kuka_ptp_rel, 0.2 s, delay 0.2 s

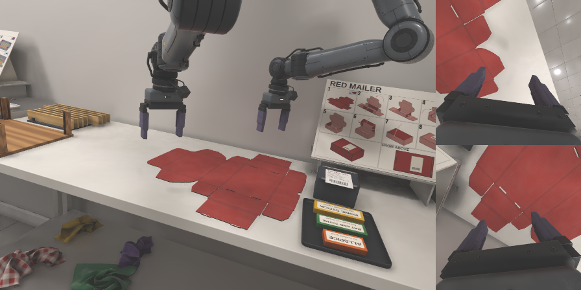R joints -40 8 -11 119 4 -78 10, 187 -208 163, 0 0 -100, 0 100 0, 94. L joints -40 9 -12 119 5 -79 10, 187 207 163, 0 0 -100, 0 100 0, 94. Torso joints 759. Base. Camera -551 506 398, 79 -53 -31, -52 -85 11

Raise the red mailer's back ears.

R: PTP_REL {A1 0.03, A2 0.04, A3 -0.12, A4 -0.03, A5 0.06, A6 0.01, A7 0.07}
L: PTP_REL {A1 -0.04, A2 -0.03, A3 0.12, A4 0.03, A5 -0.05, A6 -0.01, A7 -0.06}
SET_base({forward -7.0, left 0.1, turn_left -1.40})
